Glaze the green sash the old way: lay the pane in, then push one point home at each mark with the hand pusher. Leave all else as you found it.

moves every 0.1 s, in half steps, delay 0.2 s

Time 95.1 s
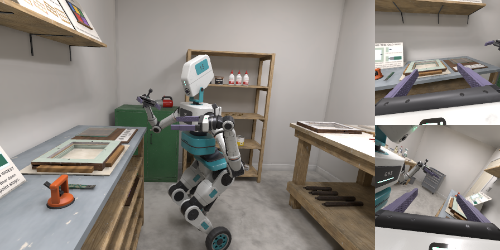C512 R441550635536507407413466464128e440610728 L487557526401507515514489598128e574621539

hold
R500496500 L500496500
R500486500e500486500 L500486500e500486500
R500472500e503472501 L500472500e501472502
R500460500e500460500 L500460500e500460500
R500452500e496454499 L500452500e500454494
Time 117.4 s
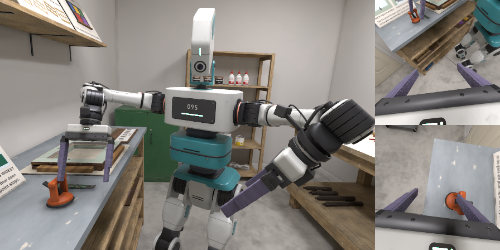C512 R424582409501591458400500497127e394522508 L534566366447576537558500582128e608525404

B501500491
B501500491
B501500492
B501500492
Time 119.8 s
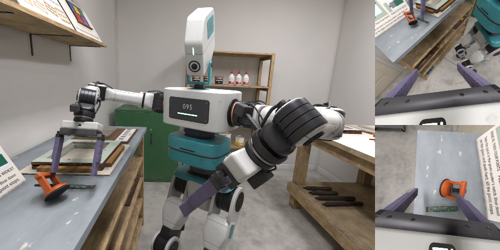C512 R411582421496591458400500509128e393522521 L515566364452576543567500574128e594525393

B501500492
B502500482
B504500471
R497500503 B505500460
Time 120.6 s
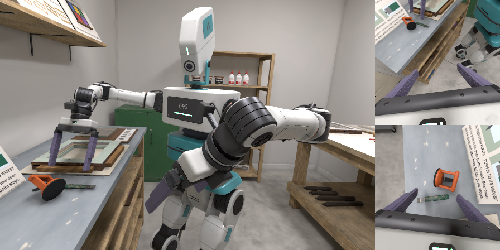C512 R397582437490591459403500524128e395522542 L491566366459576550578500563128e570525381

B509500426
B509500424
B509499424
L500500500498500501500 B509499426
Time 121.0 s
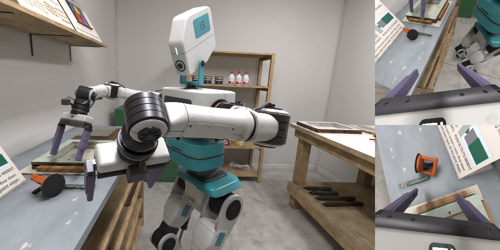C512 R382582464481591462411500545128e403522568 L457567374471576558590500544128e537525371

B509499429
B508500433
L500500500500500500500 B507500439
B506500447
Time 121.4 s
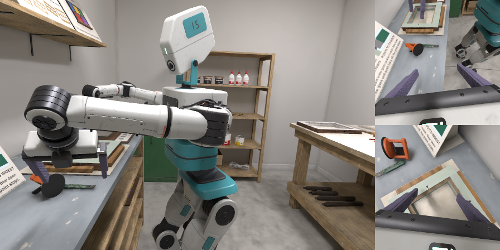C512 R372582495473591467423500564128e416522591 L425567390485577563597500523128e503525369

B506500456
L501500497 B505500466
R499500498 B503500476
B501500487
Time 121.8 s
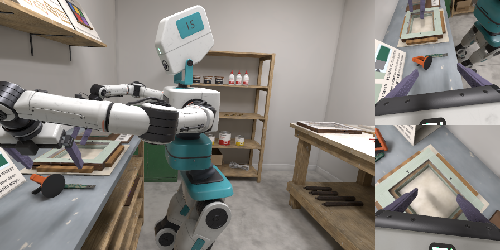C512 R370582517468591472434500575128e427522603 L406567405496577564600500507128e481525371

R501500497 L503498497
hold
hold
hold
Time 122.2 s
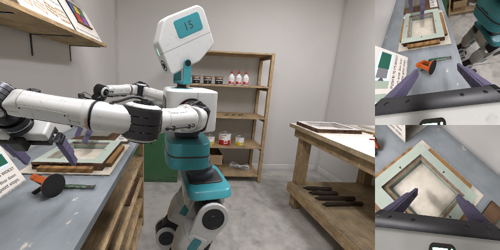C512 R370582521467591473437500577128e429522605 L403566408497577564600500504128e479525372

hold
R503498482496504495460 L500500500500500500460
R507498462490508489460 L500500500500500500460
R509498444486514483460 L500500500500500500460
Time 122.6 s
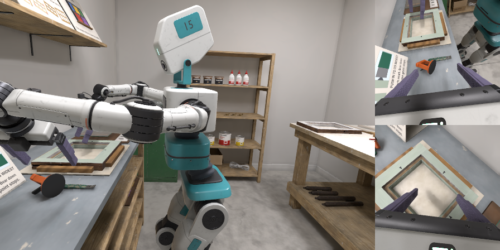C512 R370582520468591472438502578128e428522604 L403566408497577564600500504128e479525372

R510496434483518480500 L500500500
R512496427482518478460 L500500500500500500460
R512496427482518478460 L499500498500500500460
R512494427482518478460 L500500500500500500471
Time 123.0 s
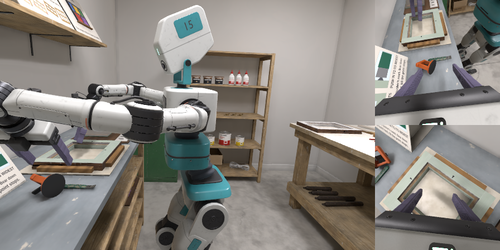C512 R373582505478591465449520584088e423523595 L403566408497577564600500504081e479525372

R511494425481518479460
R511494425481516479460
R512494427481516479474e484506459
R512494427481518479500
